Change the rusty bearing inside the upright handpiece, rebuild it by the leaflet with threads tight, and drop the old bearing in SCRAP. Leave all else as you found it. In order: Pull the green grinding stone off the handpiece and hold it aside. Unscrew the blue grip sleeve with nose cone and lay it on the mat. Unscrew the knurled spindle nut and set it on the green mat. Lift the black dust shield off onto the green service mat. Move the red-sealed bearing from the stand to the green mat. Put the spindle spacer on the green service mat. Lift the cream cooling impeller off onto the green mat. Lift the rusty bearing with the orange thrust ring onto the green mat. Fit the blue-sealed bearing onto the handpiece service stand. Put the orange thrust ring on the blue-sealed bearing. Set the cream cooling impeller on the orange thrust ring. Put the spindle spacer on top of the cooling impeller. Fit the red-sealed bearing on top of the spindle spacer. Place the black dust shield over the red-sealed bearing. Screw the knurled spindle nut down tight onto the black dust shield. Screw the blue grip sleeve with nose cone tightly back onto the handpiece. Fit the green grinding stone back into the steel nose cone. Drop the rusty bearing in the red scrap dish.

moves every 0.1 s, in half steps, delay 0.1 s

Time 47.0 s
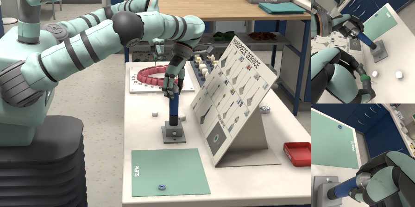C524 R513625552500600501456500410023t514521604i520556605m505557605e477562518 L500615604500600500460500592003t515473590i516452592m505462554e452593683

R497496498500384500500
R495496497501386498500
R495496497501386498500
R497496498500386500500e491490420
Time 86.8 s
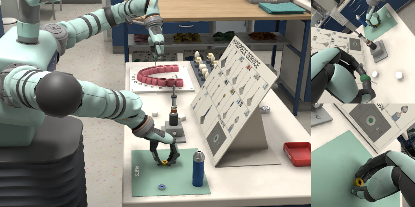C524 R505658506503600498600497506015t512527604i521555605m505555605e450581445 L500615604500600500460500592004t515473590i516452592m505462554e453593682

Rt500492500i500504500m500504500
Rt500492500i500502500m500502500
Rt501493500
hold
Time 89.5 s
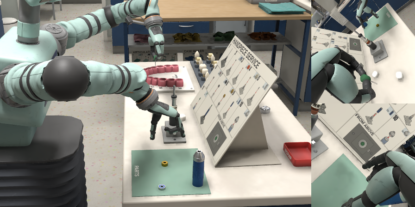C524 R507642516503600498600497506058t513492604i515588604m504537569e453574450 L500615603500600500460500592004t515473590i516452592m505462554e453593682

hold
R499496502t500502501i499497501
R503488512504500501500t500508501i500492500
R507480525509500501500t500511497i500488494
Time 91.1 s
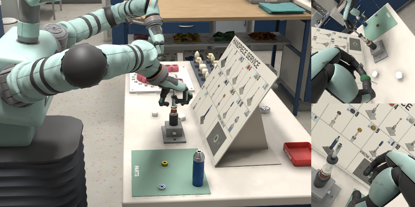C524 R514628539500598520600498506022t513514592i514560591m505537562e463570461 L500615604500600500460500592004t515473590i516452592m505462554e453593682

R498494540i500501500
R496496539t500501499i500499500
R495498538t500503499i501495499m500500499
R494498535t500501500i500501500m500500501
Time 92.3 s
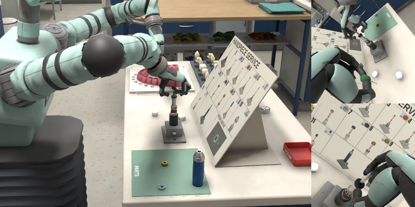C524 R514628552500598521600498506019t514518591i514561591m505537563e470569471 L500615604500600500460500592004t515473590i516452592m505462554e453593683

R497506500t500505500i500495500
hold
Ri500495500
Ri501495500
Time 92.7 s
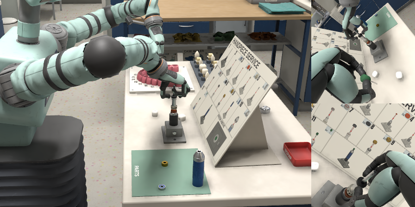C524 R514629552500598521600498506012t514522591i514556591m505537563e470569471 L500615604500600500460500592004t515473590i516452592m505462554e453593683

Rt501501500i501495500
R498498499t501502500i501495500
Rt500503500i500495500
Rt500500499i500499500
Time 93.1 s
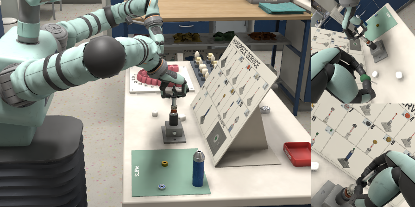C524 R514629552500598521600498506008t515524591i515552592m505537563e470569471 L500615604500600500460500592004t515473590i516452592m505462554e453593683

Rt500502499i500498499m500500498
Rt500503498i500497498m500500497
R497490498t501504499i501496498
R497480498i501496498m500500497
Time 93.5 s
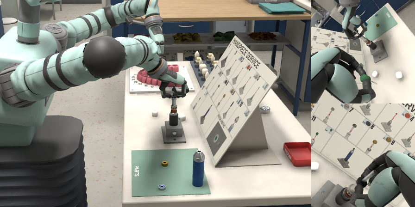C524 R514629552500598521600498506007t514525590i515551591m505537560e470569471 L500615604500600500460500592004t515473590i516452592m505462554e453593683

R497470500t500503499m500500497
R497464500t499502499i500497499
R498458499m500500498
R498456499
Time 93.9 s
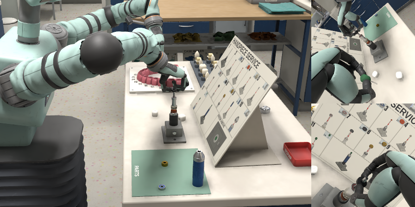C524 R514622552500598521600498506007t514525590i515551592m505537557e468566470 L500615604500600500460500592004t515473590i516452592m505462554e453593683

R497470500t500501500
hold
R498496499
hold
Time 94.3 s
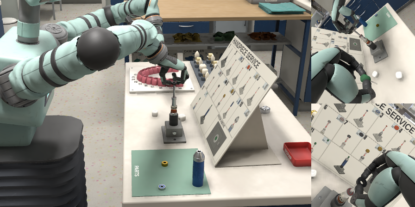C524 R513618552500598521600498506007t514524591i515551592m505537557e467565470 L500615604500600500460500592004t515473590i516452592m505462554e453593683

hold
hold
R501492481
R505490459
R509504435e471510455
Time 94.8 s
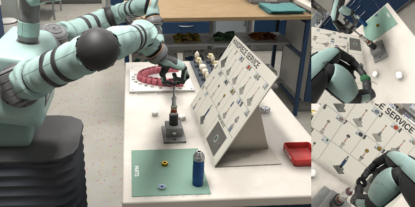C524 R514617549500598521600498506007t514524591i515551592m505537557e465565467 L500615604500600500460500592004t515473590i516452592m505462554e453593683

R515524417
R514546414
R514562419
R514570422t501502499
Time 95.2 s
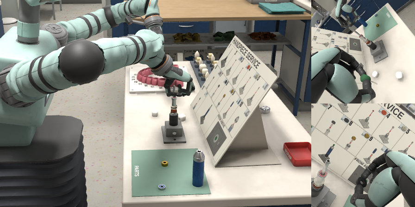C524 R517625532500598521600498506007t514524591i515551592m505537557e458572455 L500615603500600500460500592004t515473590i516452592m505462554e453593683

R515572424
R515570424t501503498i501496498
R512570425t500504498i501495498m500500499
R509570440m500500498
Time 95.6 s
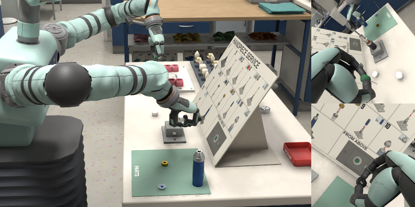C524 R521641515500598521600499506007t515525590i515551592m505537557e452580447 L500615604500600500460500592004t515473590i516452592m505462554e453593683

R507568459
R504562478
R499554494t500503499e517520504
R499538502t500502499i500496498e515512506
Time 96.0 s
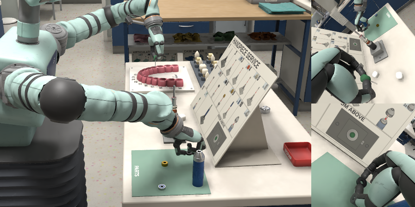C524 R523657507500598521600499506007t514525590i515551592m505537555e453585446 L500615603500600500460500592004t515473590i516452592m505462554e453593683

R497522500500500500500t500501500i500498499
R497508500i500499500
R499498502t500499500i500501500
Ri500501500
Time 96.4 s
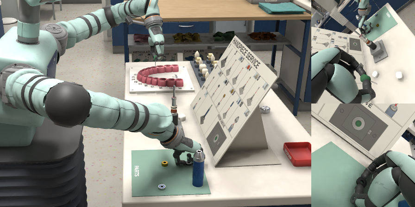C524 R523661507500598521600499506007t514525591i515552592m505537555e454586446 L500615603500600500460500592004t515473590i516452592m505462554e453593683

Rt500497500i500502500
Rt500497500
Rt499493501i499507499m500500501
Rt499492500i499509499m500500504
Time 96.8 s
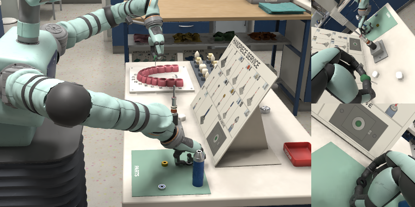C524 R523661507500598521600499506011t514522590i515554592m505537555e454587446 L500615603500600500460500592004t515473590i516452592m505462554e453593682

R497498500t499492500m500500505
Ri500503500m500500505
Rt500496500m500500504
Rm500500503
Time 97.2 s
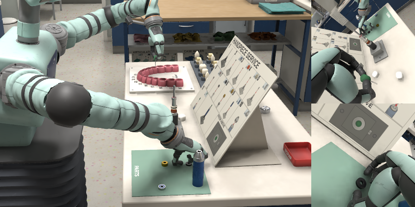C524 R523661507500598521600499506022t513515590i514562591m505537560e454586446 L500615603500600500460500592004t515473590i516452592m505462554e453593683

Rt501498501
Rt501499501i500499500
hold
Rt501500500
R497492500
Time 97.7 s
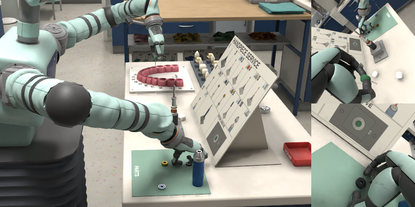C524 R523661507500598521600499506022t514514590i514561591m505537562e454586446 L500615603500600500460500592004t515473590i516452592m505462554e453593683

R497472500t500501501
R497450505t500503500
R494438518
R489434536t500503500i500499501
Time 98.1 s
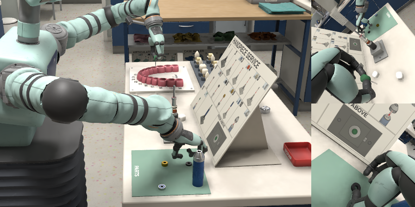C524 R522653509500598521600498506020t514516590i514560591m505537562e452583446 L500615603500600500460500592004t515473590i516452592m505462554e453593683

R481432560t499501500i500499500
R477432577
R475432583t500501500i500499500
R475436583t500503499i500496499m500500499e534468542
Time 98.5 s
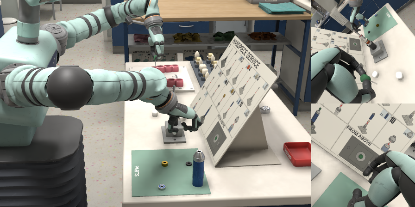C524 R518638524500598521600498506018t514518591i514559591m505537562e457577451 L500615603500600500460500592004t515473590i516452592m505462554e453593682

R478444583t500501500i499500500m500500501e537466548
R482456580t500501500i500501500e539470552
R485474576m500500501
R490486569
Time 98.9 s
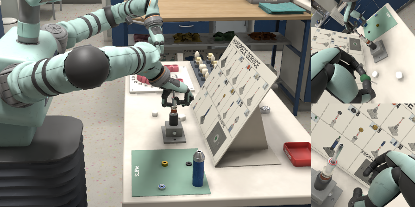C524 R514629542500598520600499506016t514519590i514559591m505537563e465570463 L500615604500600500460500592004t515473590i516452592m505462554e453593682

R493494559
R495498545
R495498524
hold
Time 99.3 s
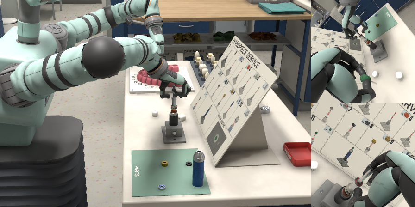C524 R513629552500598521600499506016t514520590i514559591m505537563e470569471 L500615604500600500460500592004t515473590i516452592m505462554e453593682

hold
hold
R498498499
hold
R500498500
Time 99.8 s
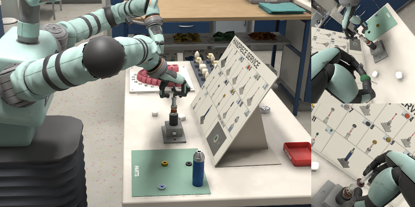C524 R513629552500598521600499506016t514520590i514559591m505537563e470569471 L500615604500600500460500592004t515473590i516452592m505462554e453593683

hold
hold
R498504499501500498500
R498508499t500503500i500497500
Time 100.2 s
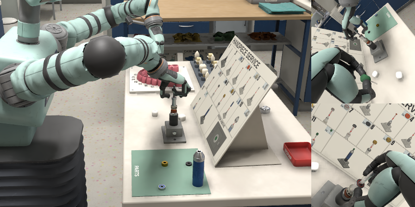C524 R514629552500598521600498506016t514520590i514559591m505537563e470570471 L500615604500600500460500592004t515473590i516452592m505462554e453593683

R498506499t501505500i501495500
hold
Ri500495500
Ri500495500
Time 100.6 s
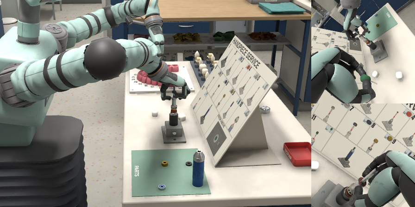C524 R514631552501598521600498506010t515524590i515555591m505537563e471570471 L500615604500600500460500592004t515473590i516452592m505462554e453593683

Rt499497500
Ri500495500
Ri500495500
Rt500498500i501495500
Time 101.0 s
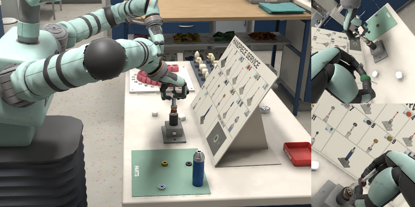C524 R514631552501598521600498506009t514522591i515550592m505537563e471570470 L500615604500600500460500592004t515473590i516452592m505462554e453593683

Rt500501499i500499499m500500499
Rt501504499i501498498m500500498
Rt501505499m500500497
Ri501497498
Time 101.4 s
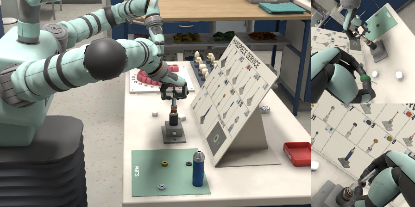C524 R514631552501598521600498506007t514523590i516549591m505537562e471570471 L500615604500600500460500592004t515473590i516452592m505462554e453593683

Rt500503499i500496498m500500497
R497496500m500500497
R497490500
R498484499m500500497
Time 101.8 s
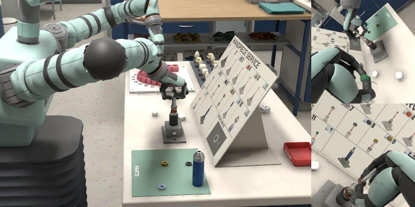C524 R514630552501598521600498506005t515525590i515549591m505537558e471570471 L500615604500600500460500592004t515473590i516452592m505462554e453593683

R498480499
R497476500
R497468500m500501498
R498458499
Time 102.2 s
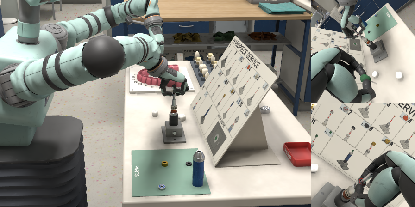C524 R514626552501598521600498506005t515525590i515549591m505537556e469568470 L500615604500600500460500592004t515473590i516452592m505462554e453593683

R498456499
R498462499
R496476499
hold
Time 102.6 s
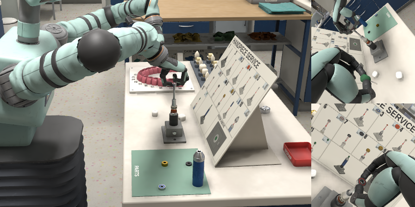C524 R514618552501598521600498506006t515525590i515549591m505538554e467565470 L500615604500600500460500592004t515473590i516452592m505462554e453593683

hold
hold
R496492482
R491490464
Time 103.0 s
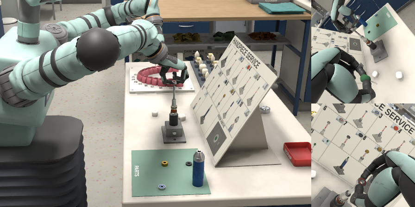C524 R514617550501598521600498506006t515525590i515549591m505538554e466565469 L500615604500600500460500592004t515473590i516452592m505462554e453593683

R485502442
R480520424
R481546423502500501500
R484568430
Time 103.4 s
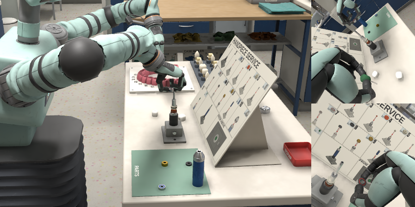C524 R510623536501598522600498506006t515525590i515549591m505538554e458569456 L500615604500600500460500592004t515473590i516452592m505462554e453593683

R485576435503500500500
R485576438503500500500
R484576437502500501500
R483576441502500501500
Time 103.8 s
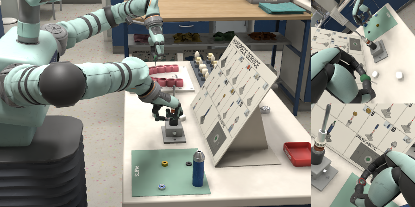C524 R507640522501597524600498506006t515525590i515549591m505538554e449578446 L500615604500600500460500592004t515473590i516452592m505462554e453593683

R487572456502500501500e482526480
R491566471e497520490
R495558487e513524502
R498550499500500500500e519520504
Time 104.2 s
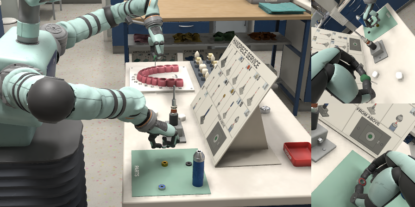C524 R505655515500597525600499506006t515525590i515549591m505538554e448584443 L500615603500600500460500592004t515473590i516452592m505462554e453593682

R499536502
R499520502i501497499
R498506499t500501500i500499500
Rt500499500i500501500
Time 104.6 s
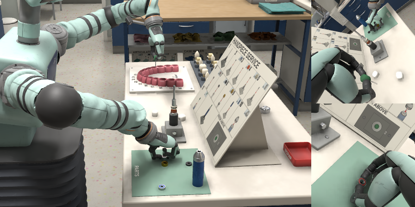C524 R506661515500597525600498506006t515525590i515550592m505538554e450586444 L500615603500600500460500592004t515473590i516452592m505462554e453594683

Rt500498500
Rt500497500i500502499
Rt500497500i500502499
Rt499494501i499507500m500500501
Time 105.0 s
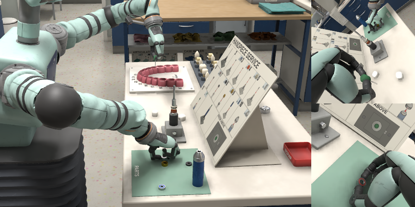C524 R506661515500597525600498506010t515522590i515552591m505538554e450586444 L500615603500600500460500592004t515473590i516452592m505462554e453594683

Rt499494500i499508500m500499504
Rm500500505
R497498500t499496500m500500505
Rt500499500m500500504
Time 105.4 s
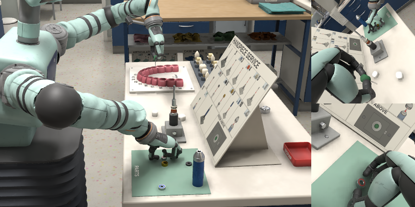C524 R506661515500597525600498506019t514517590i514559591m505537559e450586444 L500615603500600500460500592004t515473590i516452592m505462554e453594683

Rm500499503
Rm500499502
Rt500500501
hold
R497494500
R497480500
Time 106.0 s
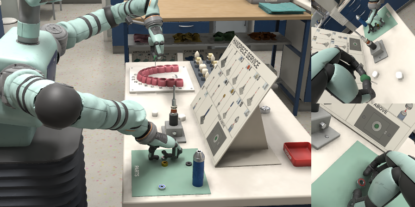C524 R505661515500597525600499506019t514517591i514560591m505536562e450586444 L500615603500600500460500592004t515473590i516452592m505462554e453594683

R499460502t500501500
R501446508t500502499
R506438519t500503499i500498500
R515434540498500499500
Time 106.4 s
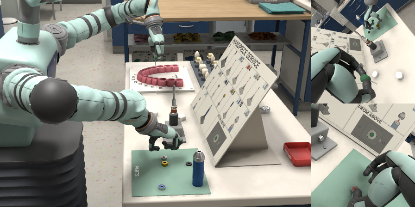C524 R506651517500597525600498506017t514518590i514559591m505536562e448582444 L500615603500600500460500592004t515473590i516452592m505462554e453594683

R524434559496500499500t500504499i500496499m500500498
R527434569496500499500t500500501i500500501m500500501
R526434570496500499500t500502500i500498500m499500500
R519444570t500500501i500501501m500500501
